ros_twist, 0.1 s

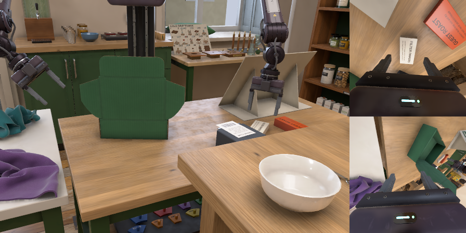R 491 -237 169, 5 70 -71, -56 61 56, 70. L 382 513 88, 15 -9 -98, 50 87 -1, 89. Base. Camera 1432 162 484, -92 1 -38, 0 100 3

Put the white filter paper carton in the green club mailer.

right_twist: {linear: {x: -0.005, y: 0.000, z: 0.003}, angular: {x: 0.00, y: 0.00, z: 0.00}}
right_gripper: {position: 0.070}
left_twist: {linear: {x: 0.032, y: -0.029, z: -0.183}, angular: {x: 0.05, y: -0.03, z: 0.04}}
left_gripper: {position: 0.089}
cmd_vel: {linear: {x: 0.000, y: 0.000}, angular: {z: 0.00}}
